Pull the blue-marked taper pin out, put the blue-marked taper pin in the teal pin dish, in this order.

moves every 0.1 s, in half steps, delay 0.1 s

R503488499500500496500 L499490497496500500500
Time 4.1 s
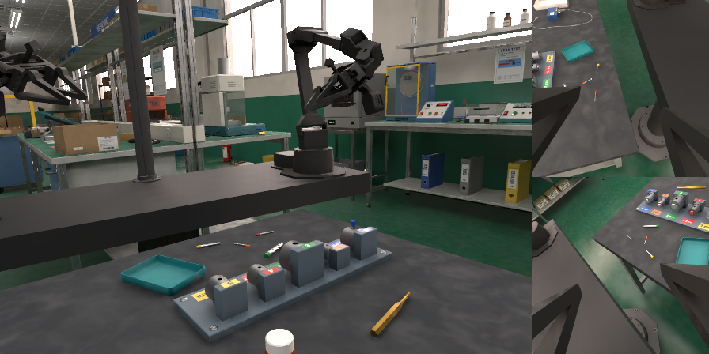C511 R413496421580558512504515401066 L527499461423550461471527592066

L501494487497496501500
L504504467500488500500
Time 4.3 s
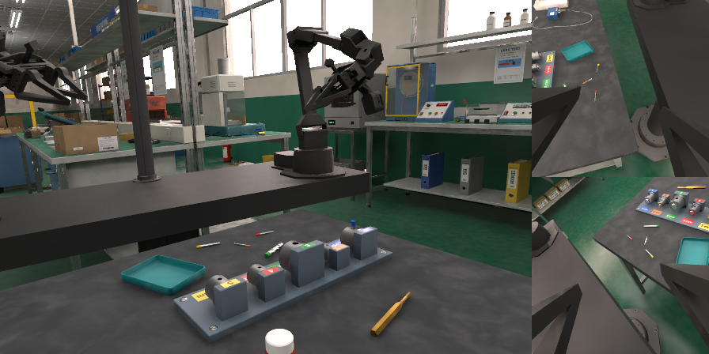C511 R413496421581558512504515401066 L527499460423550461471528592066

L509518440503478502500
L511532415507468504500
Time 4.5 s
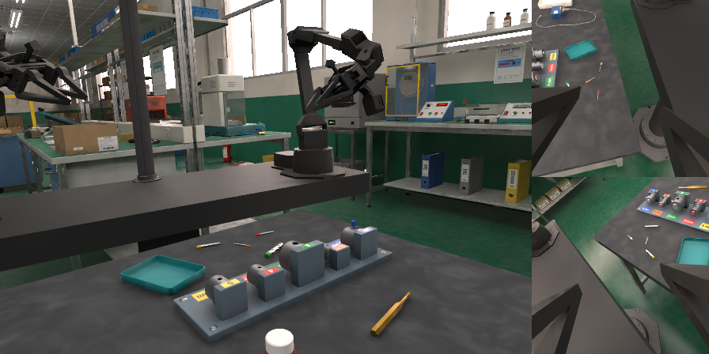C511 R413496422581558512504515401066 L527501457425550458466526591066

L515542396508460505500
L517544386510456504500
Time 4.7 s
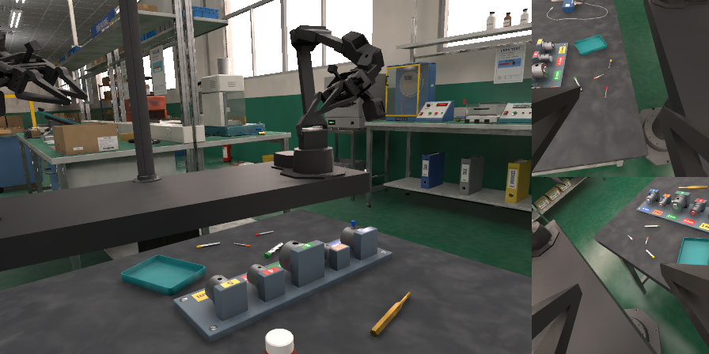C511 R413496422581558512504515401066 L528506450428551452457522588066

L519546380510456504500
L518544377510456504500
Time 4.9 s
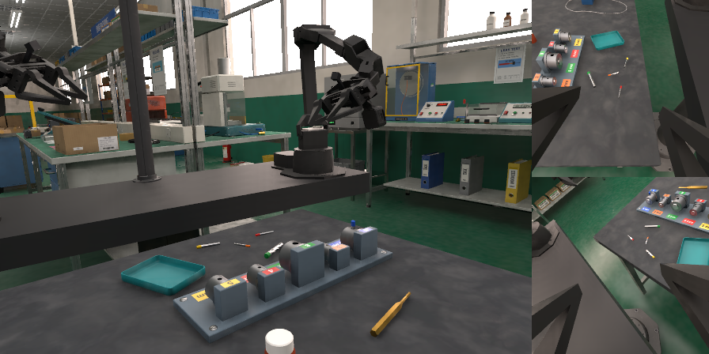C511 R413496422581558512504515401066 L530511442434552446446518582066

L518546377510456504500
L517550379510454504484
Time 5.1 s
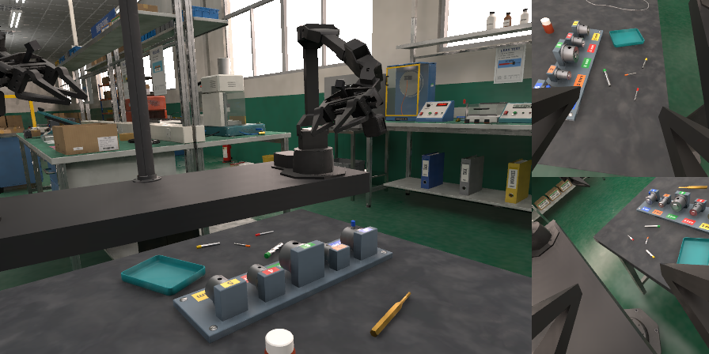C511 R413496422581558512504515401066 L531516433441554441436514576066

L516552380510454504500
L515554382508454505500
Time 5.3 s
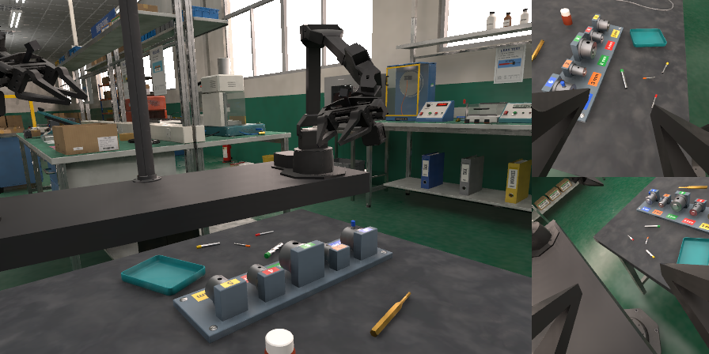C511 R413496422581558512504515401066 L533521424448556436427510568050

L513556385508456505500
L511560389508456505500
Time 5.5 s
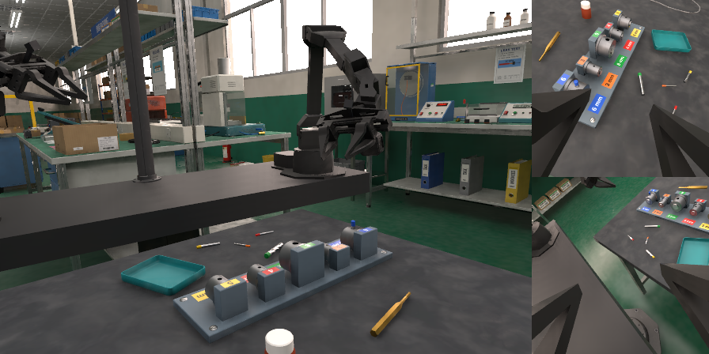C511 R413496422581558512504515401066 L534527416456558432419506558050

L507558403508458503500
L503552419506464501500
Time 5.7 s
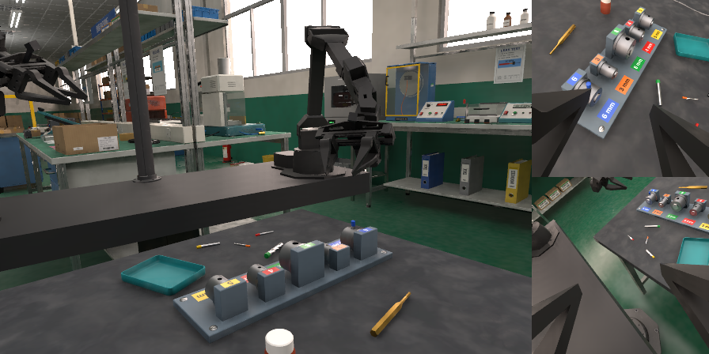C511 R413496422581558512504515401066 L535534408463561430413503548050

L499538438502472501500
L498520454499480502500
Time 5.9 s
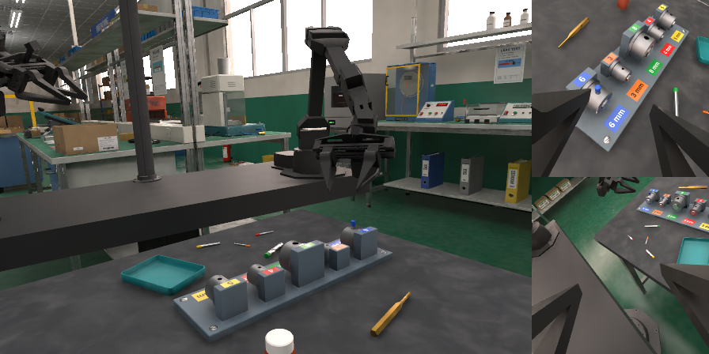C511 R413496422581558512504515401066 L535539404469563428409502541050

L499504468
hold
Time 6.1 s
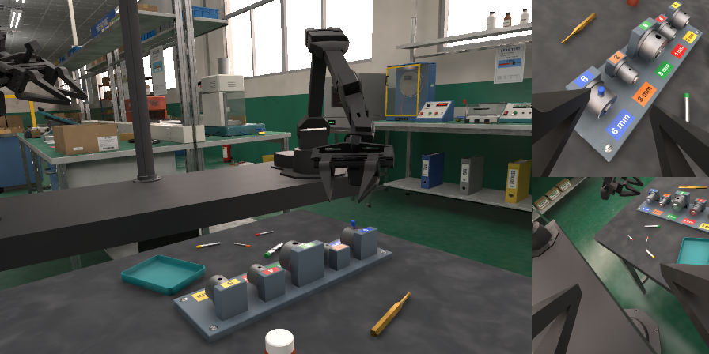C511 R413496422581558512504515401066 L535542402472563428407501537050

hold
hold
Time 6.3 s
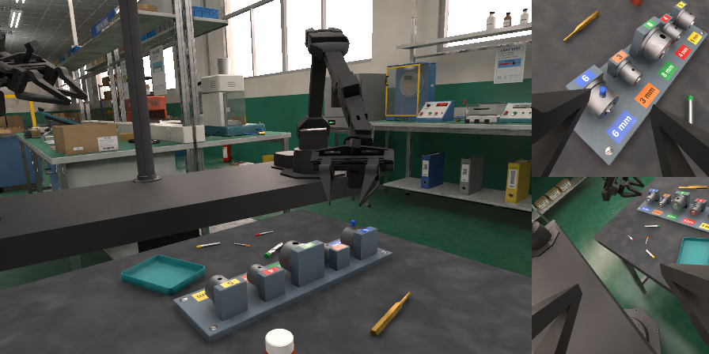C511 R413496422581558512504515401066 L535543402473563428407501536050

L499478483496500500469
L509484468493498503500
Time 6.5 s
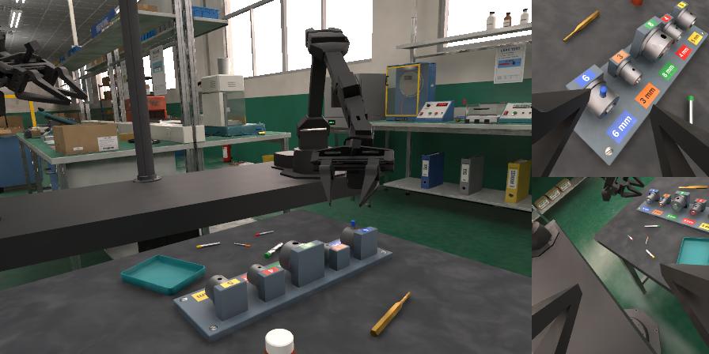C511 R413496422581558512504515401066 L535543402473563428407501536045

L519490451491494504500
L523504448490492505500
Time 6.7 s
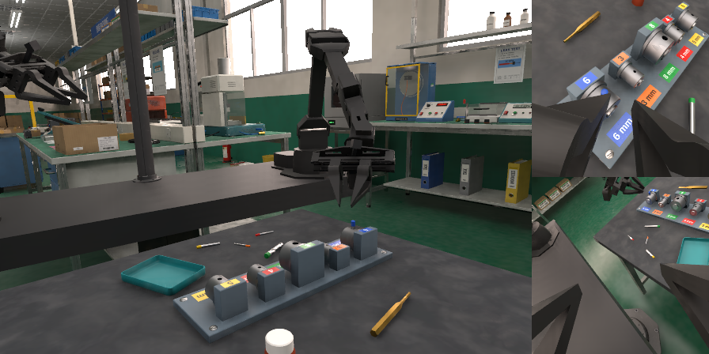C511 R413496422581558512504515401066 L535544399472563427406500535019

L526514455490490505500
L521514466
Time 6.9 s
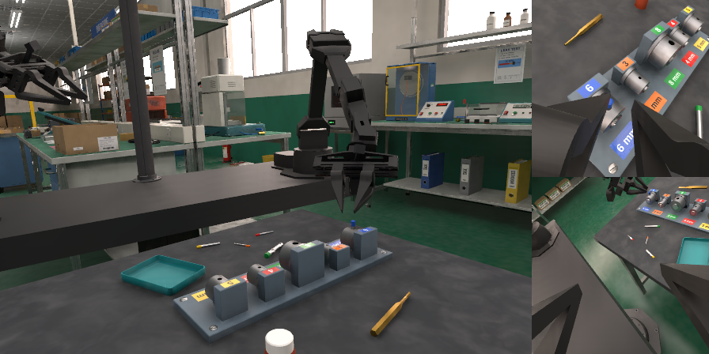C511 R413496422581558512504515401066 L536546396473562426406499534019

L516506475492492505500
L512494481
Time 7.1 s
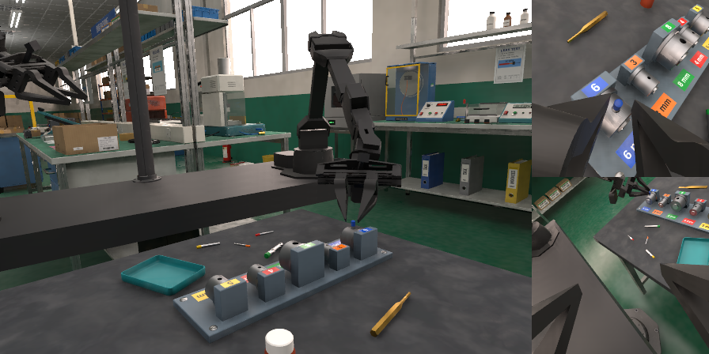C511 R413496422581558512504515401066 L537549395473561425405498532019

hold
hold
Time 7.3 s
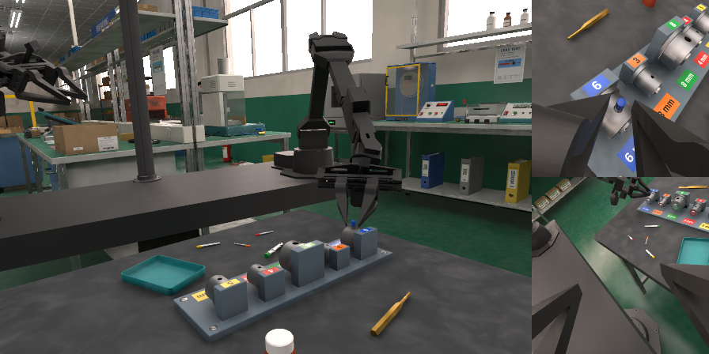C511 R413496422581558512504515401066 L537550395474560425405497531019

hold
L508478486494498499481
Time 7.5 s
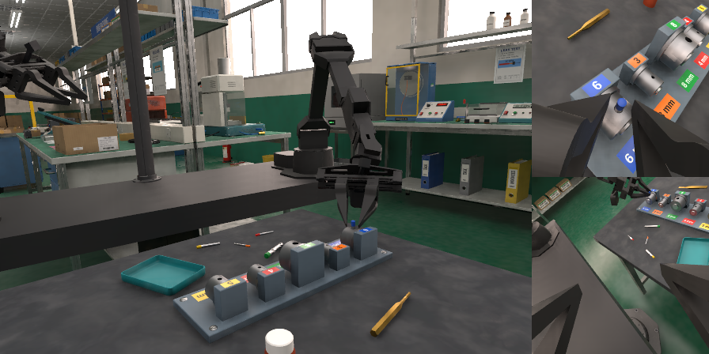C511 R413496422581558512504515401066 L537550395474560425405497531019

hold
hold
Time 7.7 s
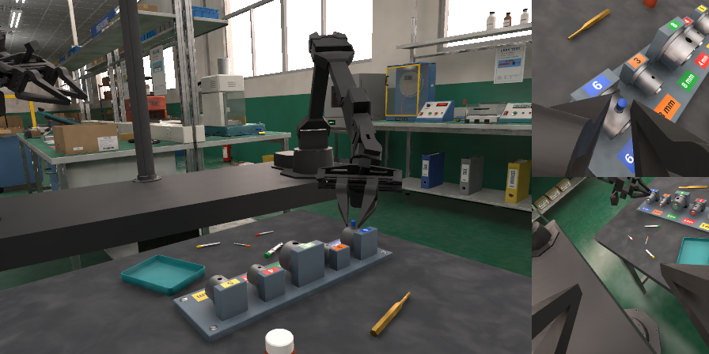C511 R413496422581558512504515401066 L537550395474560425405497531006

L507478488
L507478488494502499500
L503470488494514499500
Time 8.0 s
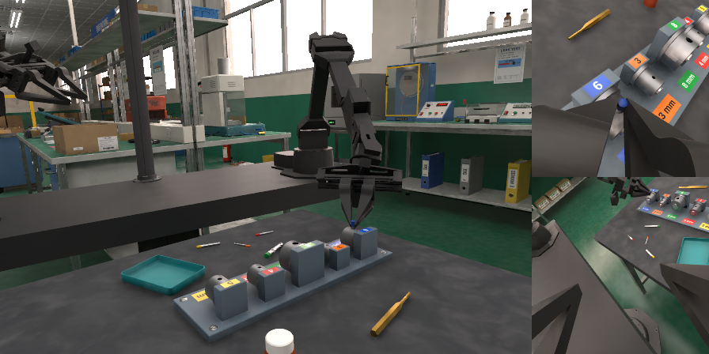C511 R413496422581558512504515401066 L537550395474560425405497531006

L499464487492530497500
L499460487493542496500
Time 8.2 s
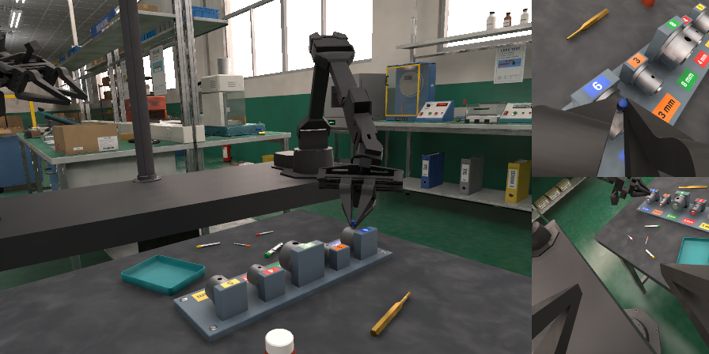C511 R413496422581558512504515401066 L537550395470560426407498536006

L500456486490548496500
L502452485490550496500
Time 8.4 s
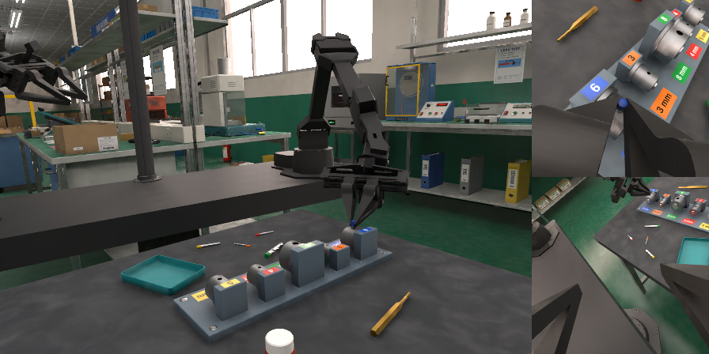C511 R413496422581558512504515401066 L537549395461561431412498548006

L502446485489550495500
L505442484489550495500
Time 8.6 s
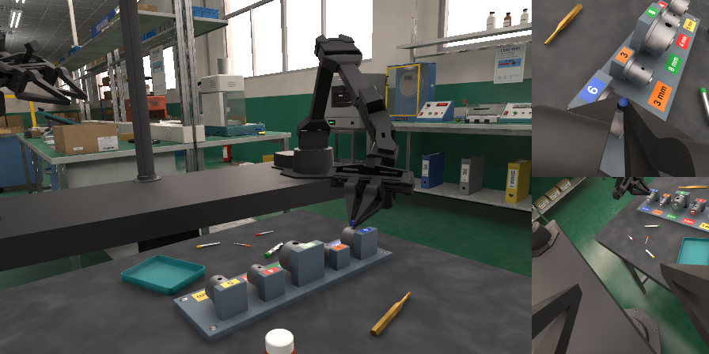C511 R413496422581558512504515401066 L537549395452561436420499559006

L505434484488548497500
L508424484488544497500
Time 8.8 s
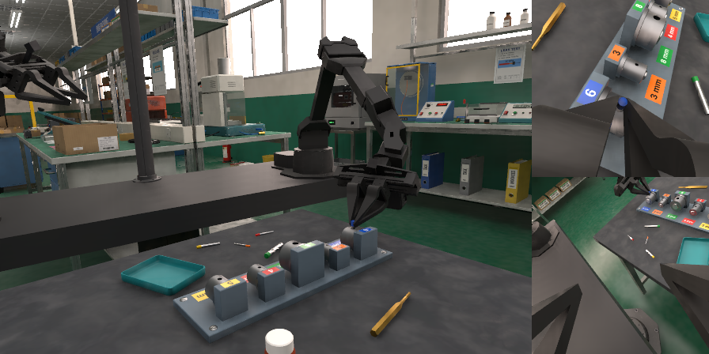C511 R413496422581558512504515401066 L537549395445561443428500570006

L508412484487540499500
L508402486487534499500
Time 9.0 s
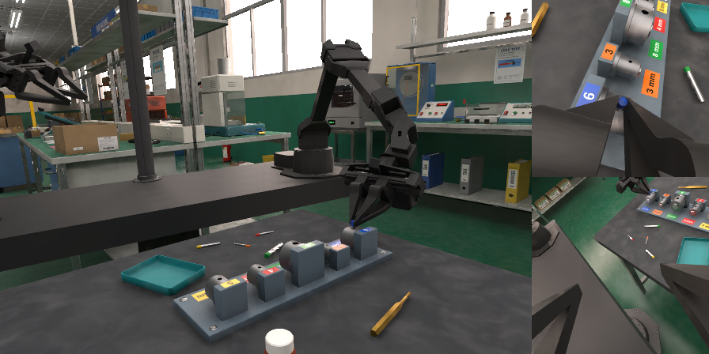C511 R413496422581558512504515401066 L537548395439562451437500578006

L508394486487530499500
L506380487486524500500
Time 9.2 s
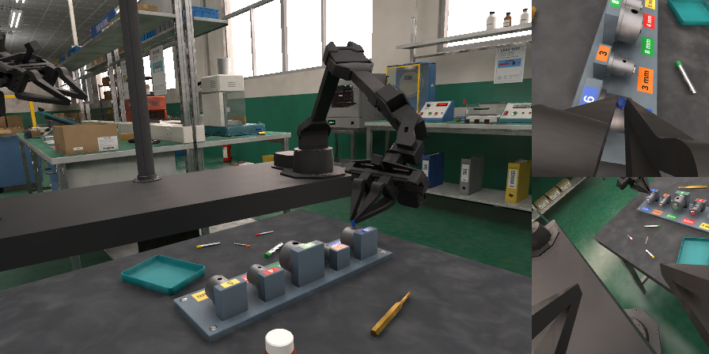C511 R413496422581558512504515401066 L537543394434561455444501583000

L503394492489518498500
L503416495
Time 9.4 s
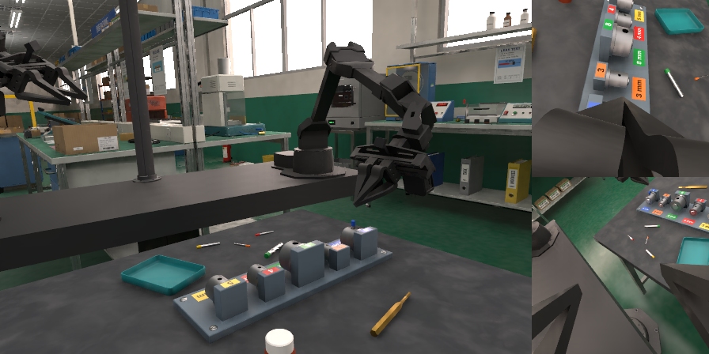C511 R413496422581558512504515401066 L537537394432560459449501586000

L506434494490504496500
hold
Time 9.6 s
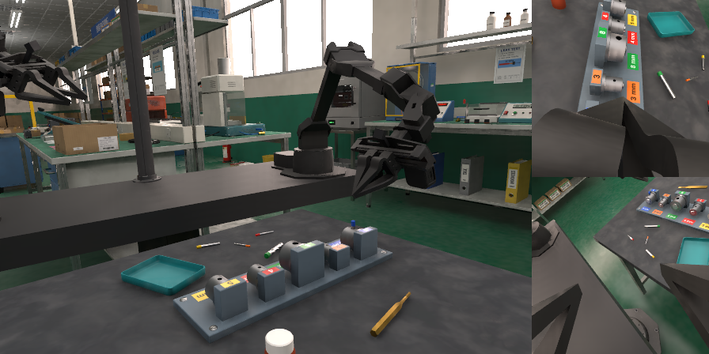C511 R413496422581558512504515401066 L536535395431560461451501587000

hold
R503488499 L500474496494492499519
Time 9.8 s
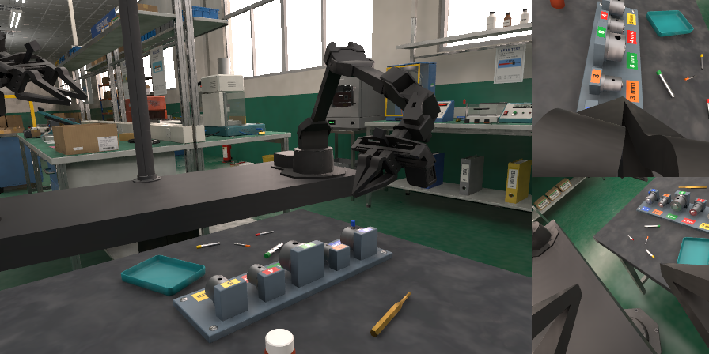C511 R413496422581558512504515401066 L536536395431561461451501587000

L498476499494484499500
L497480505496472500500
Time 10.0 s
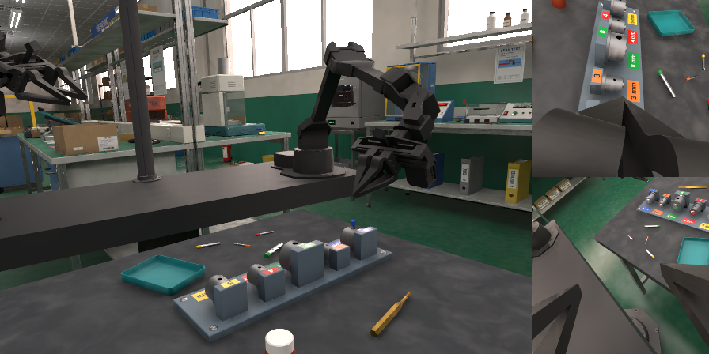C511 R413496421581558512504515401066 L537537395432561459449500586000

L493474507494462499500
L489470510492456497500
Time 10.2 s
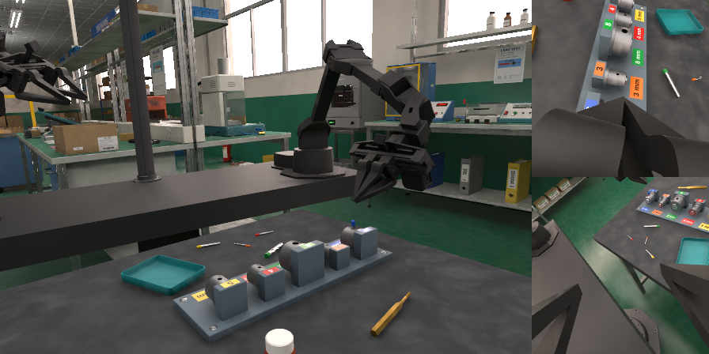C511 R413496421581558512504515401066 L537539396436562454441500581000

L486472510492454497500
L488474511494454499500
